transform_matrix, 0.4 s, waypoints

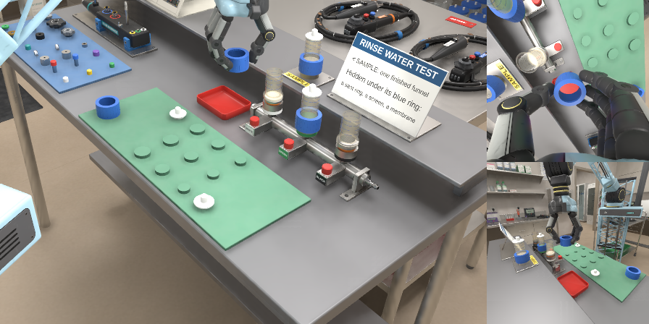R 834 -108 1042, -2 3 -100, -62 78 4, 51, tips 0 -35 175, 30 28 177, 0 39 179, -30 28 177. Camera -231 -595 1626, 73 32 -60, 42 -91 4
matrix: -0.781 -0.624 -0.022 0.834 -0.625 0.780 0.029 -0.108 -0.001 0.036 -0.999 1.042; gripper: 0.051; thumb: 0.000 -0.035 0.175; index: 0.030 0.028 0.177; middle: 0.000 0.039 0.179; ring: -0.030 0.028 0.177

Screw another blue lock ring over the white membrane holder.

matrix: -0.434 -0.901 -0.024 0.850 -0.901 0.434 0.013 -0.190 -0.001 0.027 -1.000 1.063; gripper: 0.036; thumb: 0.000 -0.028 0.174; index: 0.030 0.029 0.177; middle: 0.000 0.026 0.177
